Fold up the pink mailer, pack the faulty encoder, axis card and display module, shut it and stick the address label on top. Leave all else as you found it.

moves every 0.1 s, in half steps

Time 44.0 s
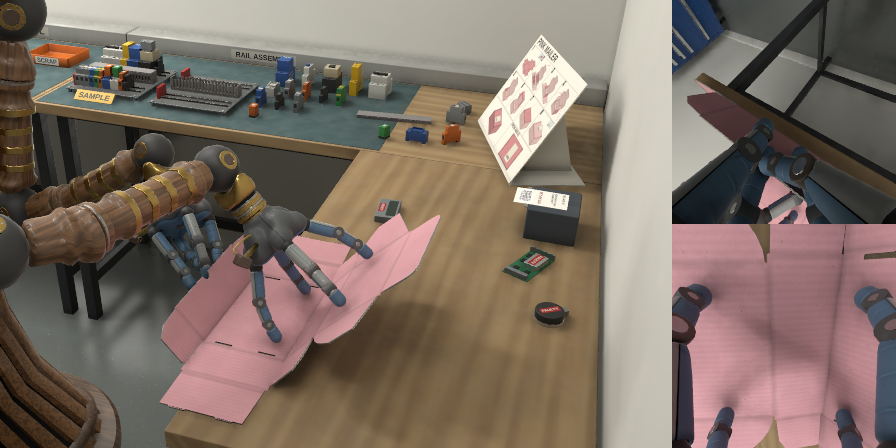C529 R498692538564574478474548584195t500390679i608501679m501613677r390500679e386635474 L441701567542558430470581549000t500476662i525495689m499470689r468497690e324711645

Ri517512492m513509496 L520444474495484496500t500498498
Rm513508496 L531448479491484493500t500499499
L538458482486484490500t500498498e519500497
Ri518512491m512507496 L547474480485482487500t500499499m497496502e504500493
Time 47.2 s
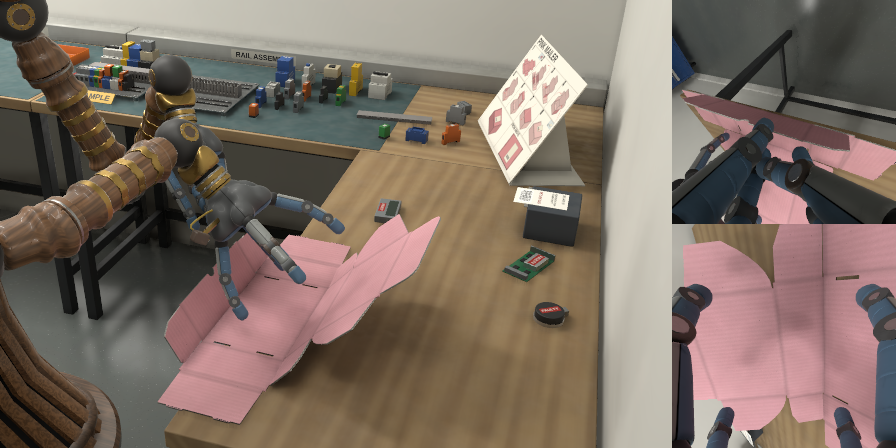C529 R484677535566571476484545588195t500390679i610500679m501610679r390500679e380633466 L441680586525583451462555574000t500472660i525495689m500462691r468497690e379703668

R488494490505504505500 L505488504509504507500t500497497m500504499e559470527
R488492490507504506500 L508486500509502507500m500506499e563466520
R483492487509506511500 L514484496513502506500e583448531
R480488482511508513500 L521482493517502507500t500497498e603428541
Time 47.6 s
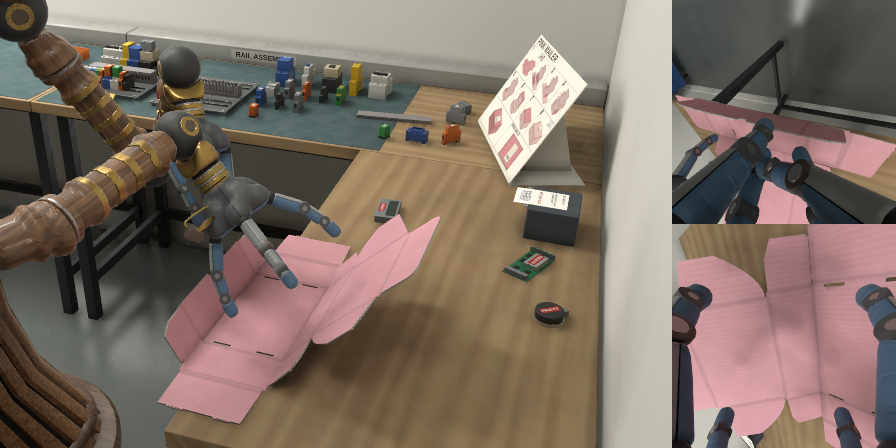C529 R481676532560577478484539591195t500390679i610500679m501610679r390500679e378633465 L444677586521589459461546579000t500471659i525495689m499462691r468497690e394695675

R480488482511510513500 L524482494518500509500m500506499e605416540
R476488481514510516500 L532486490520500512500t500499499m500505499e603410526
R472486475515512521500 L542488485523500513500t500499499e603400510
R470484467517512521500 L547490480525500513500m500504499e601392495
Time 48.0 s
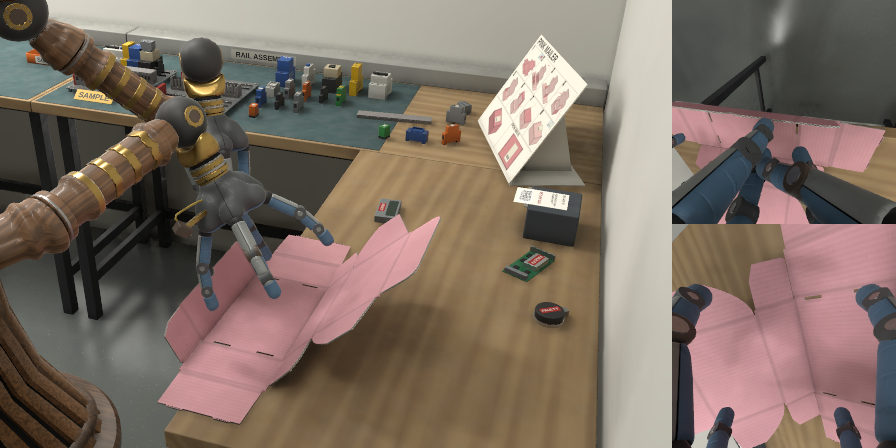C529 R475674528547586482488527596195t500390679i610500679m501610679r390500679e376633463 L452675584513596474457528586000t500471660i525495689m499463691r468497690e417674680

R471486463520514524500 L550490477527500514500t500499499m500504499e597386481
R471490461520516526500 L553490475529500514500m500504498e588382468
R474494458516520525500 L555490474531500515500e578378459
R477496454512522524500e499488496 L547490480526500511500t500500499m500502499e559396460
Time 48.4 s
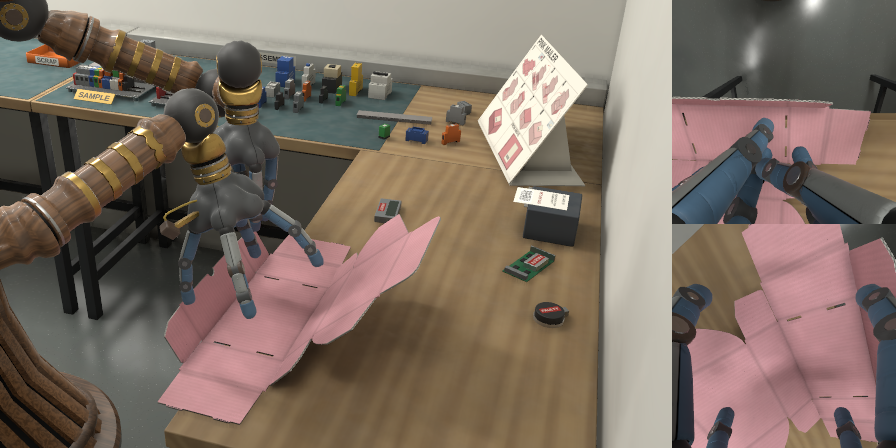C529 R469672519528595489497512599195t500390679i610500679m501610679r390500679e374632460 L464673579501600497455503589000t500471659i525495689m499464689r468497690e437648674

R480500453510522524500e503472490 L524494490513500506500m500503500e529444479
R482502451510522525500e502458486
R482502451511522526500e502454486 L497498503t500503503
R483502450512524524500e503454488 Lt500504504m500501499
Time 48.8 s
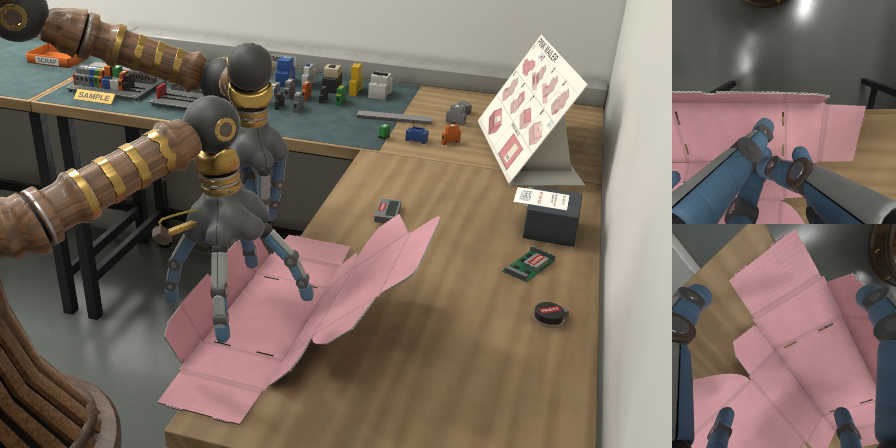C529 R465673508508600494513504599195t500390679i610500679m501610679r390500679e373625457 L465673579499600501455499589000t500473660i525495688m499464690r468497690e441641672

R483506448510524524500e503456490 Lt500498498m500502499
R483506448510522524500e504456493 Lt500497497
R483504450512522524500e509464498 Lt500494494m500502500
R487502457511518522500e506468500 Lt500494495m500503500
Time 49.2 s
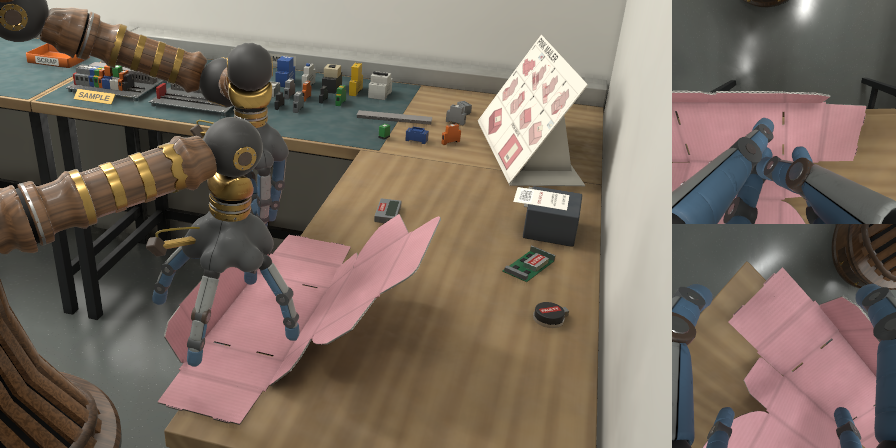C529 R461675497490599503530500596195t500390679i610500679m501610679r390500679e372615454 L465673579500600500455499589000t500472659i525495688m499464690r468497690e440641672

R492500477505510512500
Lt500499499m500502500
Lt500499499
hold
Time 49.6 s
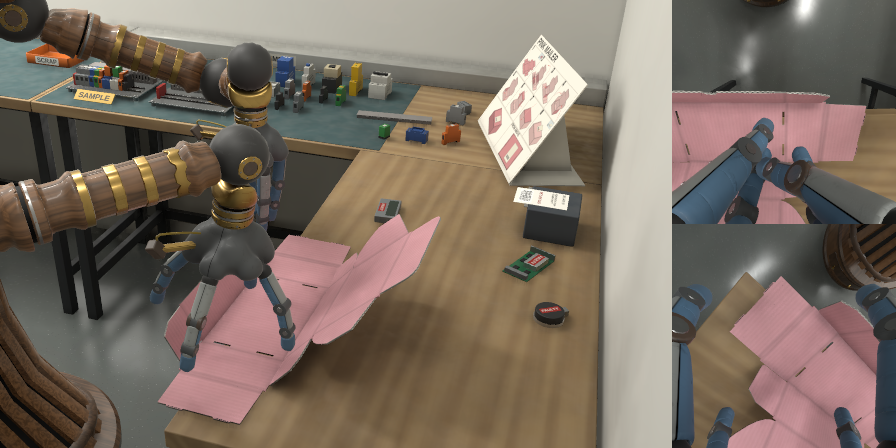C529 R461675495487599505532500595195t500390679i610500679m501610679r390500679e373613454 L465673579500600500455499589000t500472660i525495688m499463691r468497690e441641672

Lt500501501
Lt500499500m500504499
R501500504 L499500502
Lt500499499
Lt500499498m500502499
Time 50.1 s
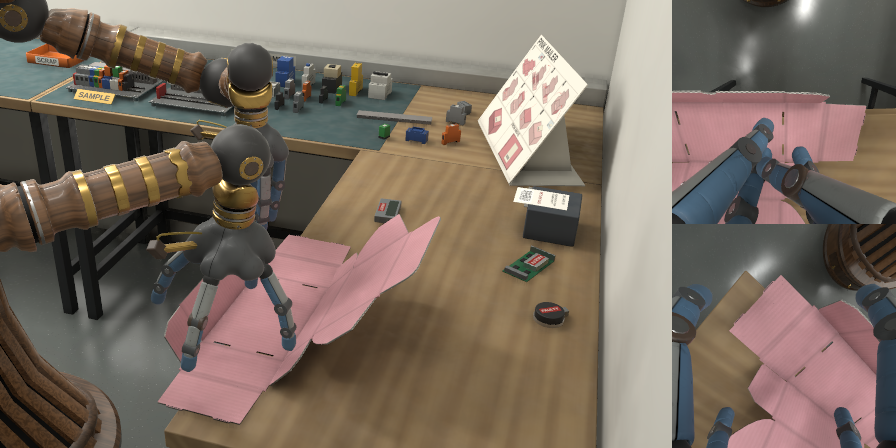C529 R461675495487599504532500595195t500390679i610500679m501610679r390500679e373613454 L466673579500600500455499589000t500472660i525495688m499464690r468497690e441642672

hold
Lt500500499
Lt500497497
Lt500509508i515500502m500493501r491500501
Lt500544526i539502503m500470502r468501502
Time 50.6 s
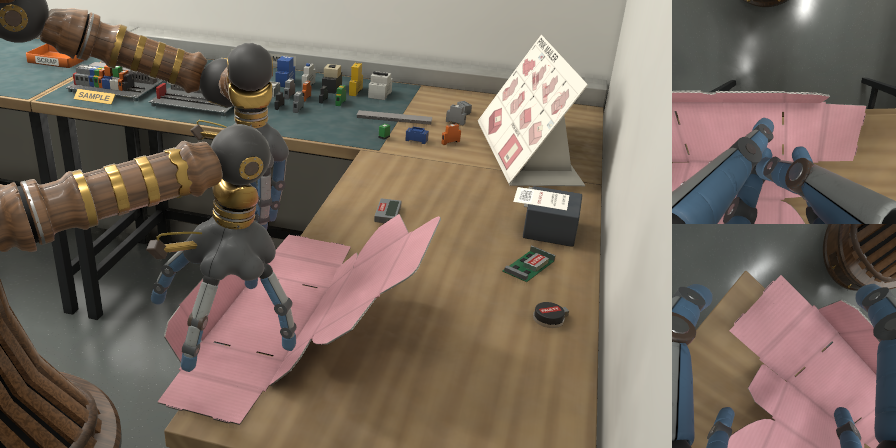C529 R461675495487599504532500595195t500390679i610500679m501610679r390500679e373613454 L466673579500600500455499589000t500472660i526495689m499463690r467497690e441642672

Lt500583531i563504498m500452498r449502498
Lt500613516i571505492m500441492r439503492
Lt500591498i558503486m501449487r448503487
Li532502489r466502489
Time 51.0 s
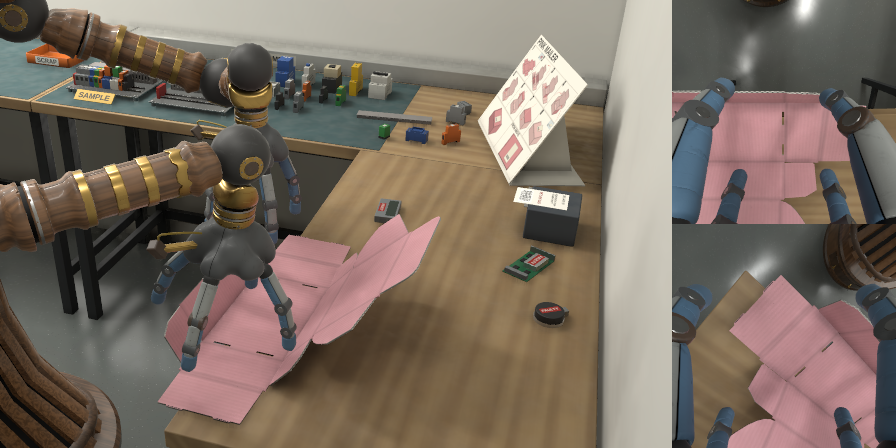C529 R461675495487599504532500595195t500390679i610500679m501610679r390500679e373613454 L466673579500600500455499589158t500583688i594499686m500406685r407499686e441642672

Lt500523492i516501493
Lt500512495
R499500502 L499500502i503500499m500498499
R505510495501500502500 L504530499e503484513
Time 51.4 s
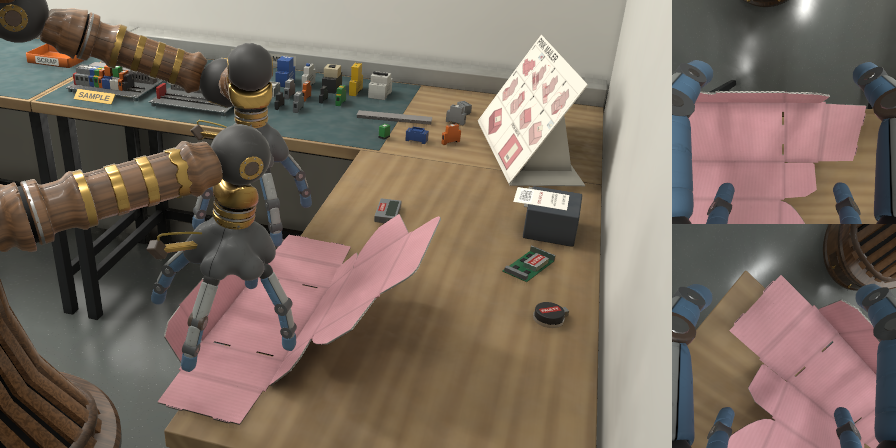C529 R461675495487599504532500595195t500390679i610500679m501610679r390500679e373613454 L466673579500600500455499589196t500608679i610500679m500390679r391500679e441642672

R516524488502500507500 L509570496e507468527
R523532486503500511500 L511590499e508462529
R523534486503500511500 L508594502e500488521
R521530491502500509500 L501586502498502499500e491518510
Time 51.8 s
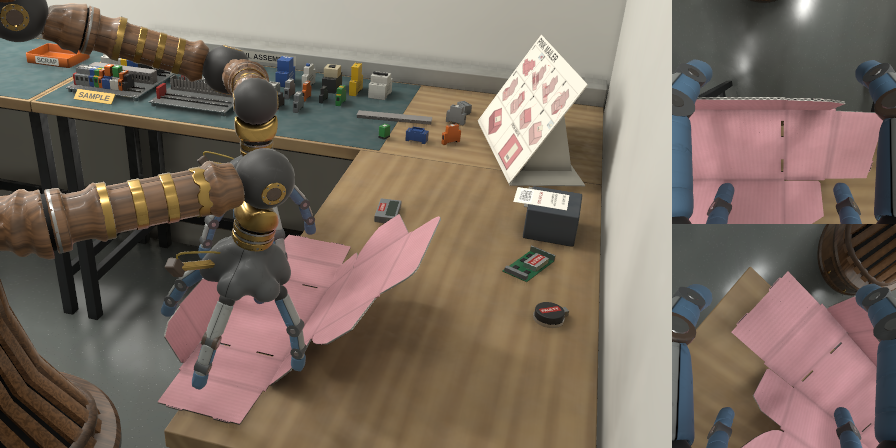C529 R466682492479598507532500595195t500390679i610500679m501610679r390500679e379615460 L468691578500600501455499589196t500610679i610500679m500390679r391500679e442636677

R519530497502500507500 L496576501e487534503
R519532516501500504500 L498556501
R518532538 L498540501
R511526549 L498532501
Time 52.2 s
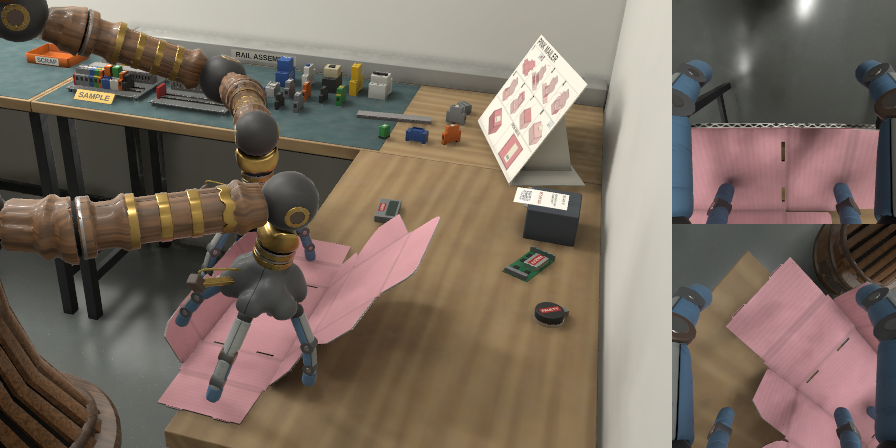C529 R470689496475596509532500595195t500390679i610500679m501610679r390500679e385618467 L468704578499600501456499590196t500610679i610500679m500390679r391500679e439642678

R501518548 L498530501
R485506539 L498522501
R472496527499500498500 L498520501
R464490517499500496500e475502472 Lm500501501r501500501
